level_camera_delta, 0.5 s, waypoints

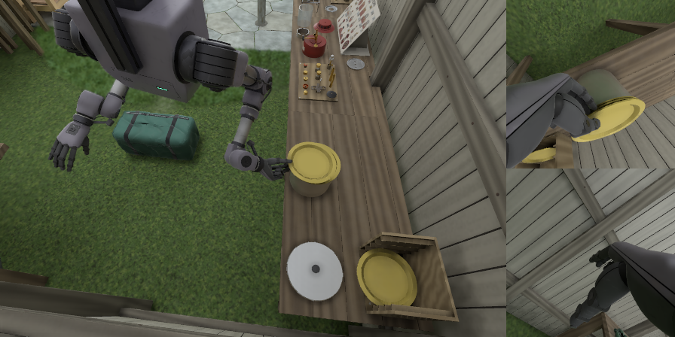R -679 773 502, -36 83 -42, -5 -47 -88, 96, tips 15 -12 123, 26 105 124, 5 106 125, -16 106 122, -40 102 103. L 134 879 540, 99 1 17, 0 -100 2, 17, tips 15 -30 124, 22 -63 125, 5 -62 125, -11 -40 61, -27 -38 55. Base. Camera 1867, -1 86 51, 100 2 0

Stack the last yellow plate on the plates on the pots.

Rt500500500i500500500m500500500r500500500l500500500 L484501497500500500499t500500500i500500500m500499500r500500505l500501504 B500500500
